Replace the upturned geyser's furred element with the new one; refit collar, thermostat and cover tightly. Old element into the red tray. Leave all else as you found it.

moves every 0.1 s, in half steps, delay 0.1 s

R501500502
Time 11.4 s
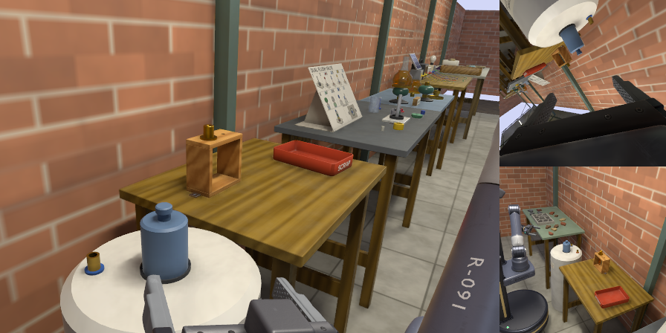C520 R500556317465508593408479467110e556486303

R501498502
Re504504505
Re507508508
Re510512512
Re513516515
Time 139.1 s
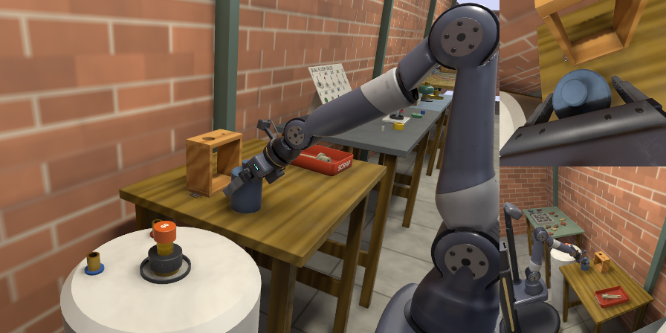C520 R502595467443573538556500583108e591500407

hold
R501498502500500500460
R501498502500500500460
R501498502500500500460
R503500501500500500460
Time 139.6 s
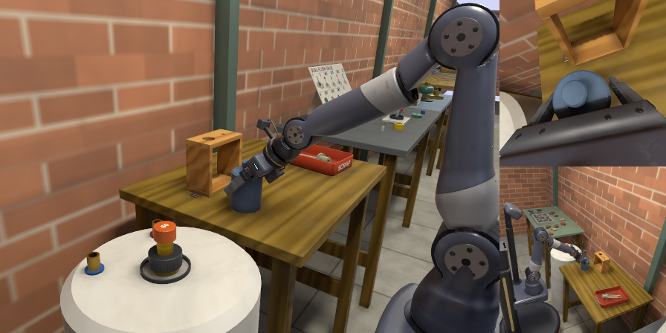C520 R502594467443573538556500583093e591500407

R503500501500500500460
R500498500500500500460
R500498500500500500490
R500498500500500500490
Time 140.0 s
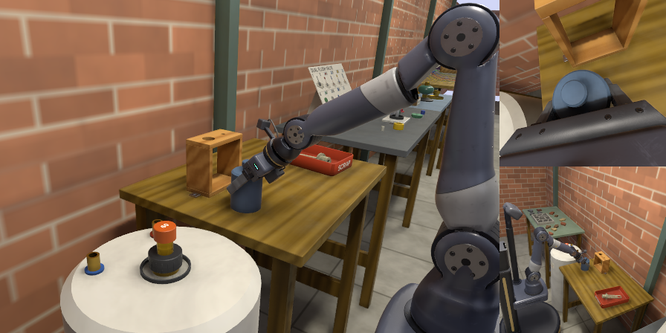C520 R502594467443573538556500583077e591500407

R503498501500500500490
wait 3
R500500500
R499476498
R500436496
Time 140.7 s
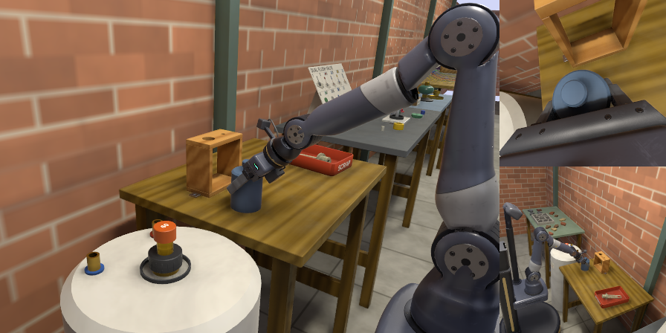C520 R502594467443573538556500583077e591500407

R496412484500496500500
R484414463500490500500
R472430440500486500500
R464454422500482500500
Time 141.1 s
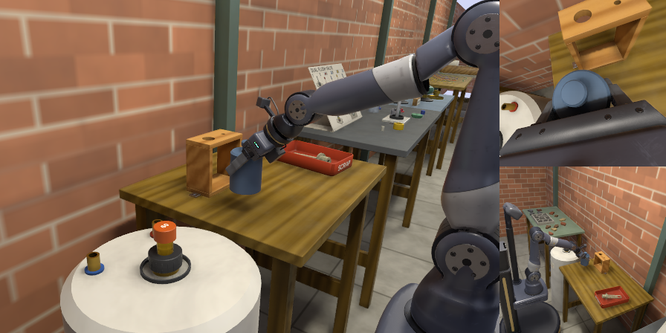C520 R500579463442573536553500585077e598498401

R460468410500478500500
R460474410500476500500
R458474407498476501500
R458474407498476501500
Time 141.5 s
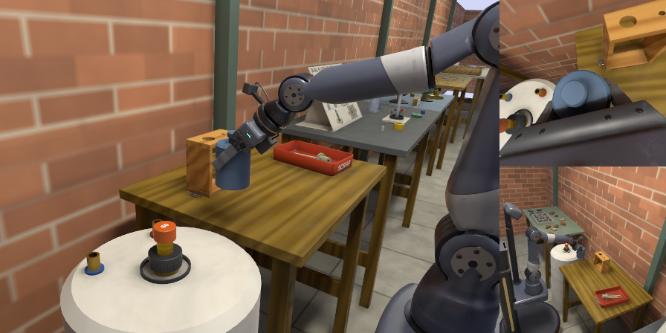C520 R492571445438573528540499592077e601498398

R461476408500476500500
R462476409500476500500
R461480408498478501500
R459484409498478501500
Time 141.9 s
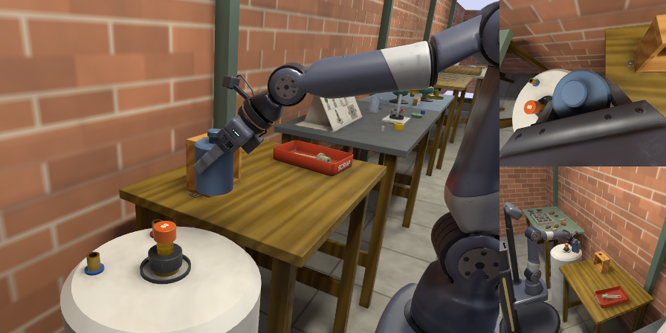C520 R483566424434573516523499597077e601498397

R459490409500478500500
R461496408500478500500
R460502406498478501500
R460504406498480501500
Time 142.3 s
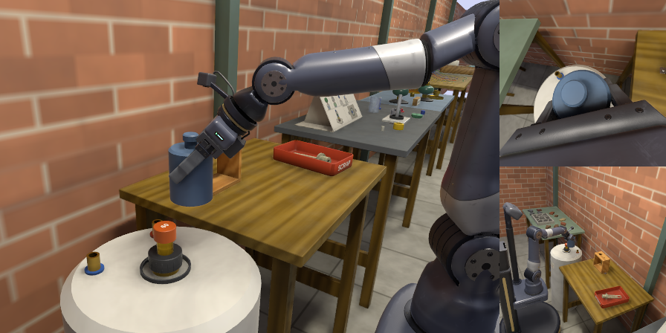C520 R474563404432573505507499600077e596499396

R467504424500484500500
R481502453500490500500
R494500481498494501500
R500500496
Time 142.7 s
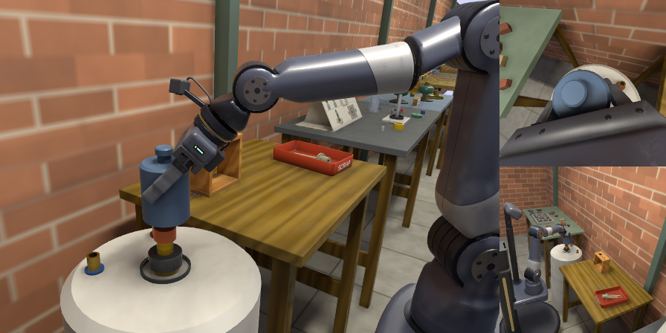C520 R467565388432573497496500600077e589500394

hold
R501498502
hold
R503520501
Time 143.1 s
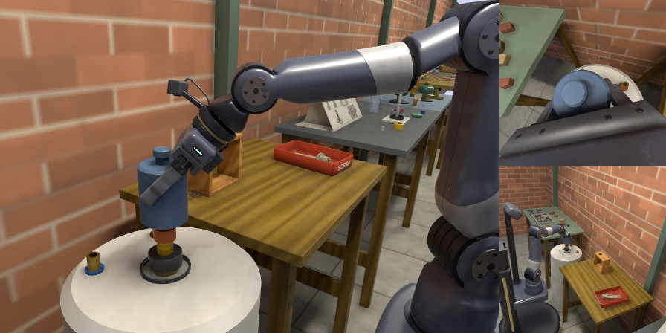C520 R467565387432573496494500600077e588500394

R503558501
R501584502
R501592502
R504578503
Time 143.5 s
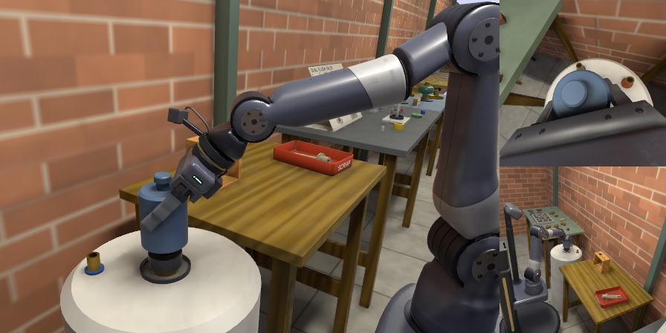C520 R467578387432573496494500600077e585501394

R503550501
R503524501
R503518501
R503514501
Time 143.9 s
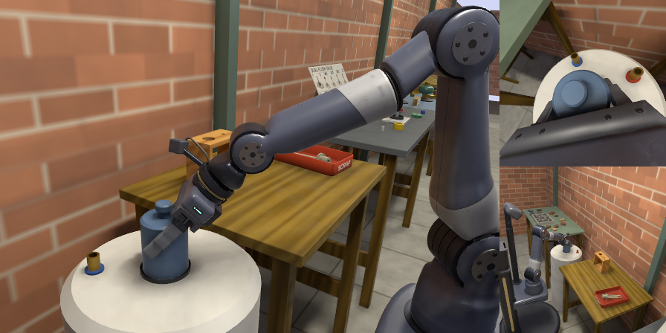C520 R467589387432573496494500600077e580502394

R503514501
R503520501501500497500
R503528501
R503530501
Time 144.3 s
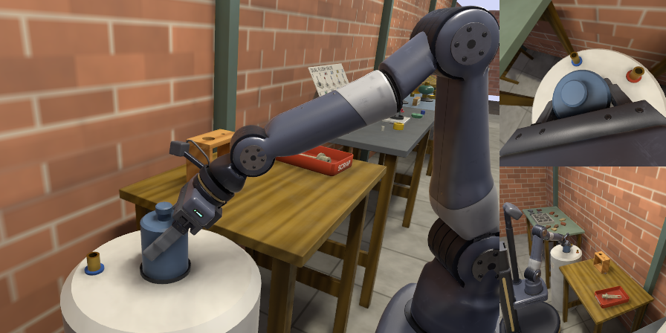C520 R467589387431573496494500600077e579502394

hold
hold
R501536502
R501538502
R503538501
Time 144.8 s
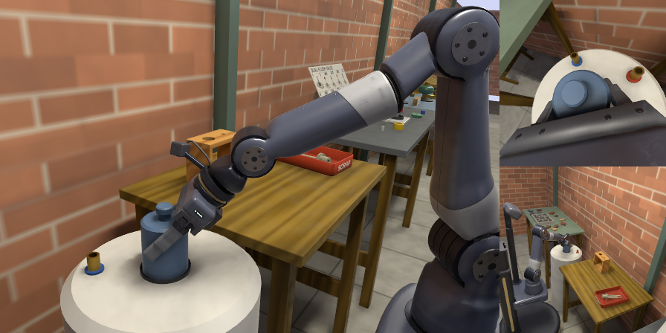C520 R467589387431572496494500600077e579502394

R503538501
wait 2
R503518501
R503500501
R503496501
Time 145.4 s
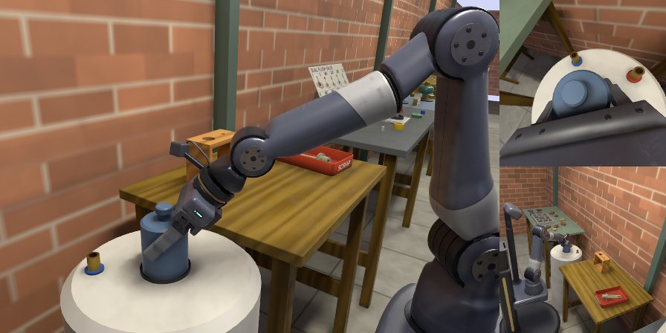C520 R467589387431572496494500600077e579503394

hold
hold
R503498501501500497528
hold
hold
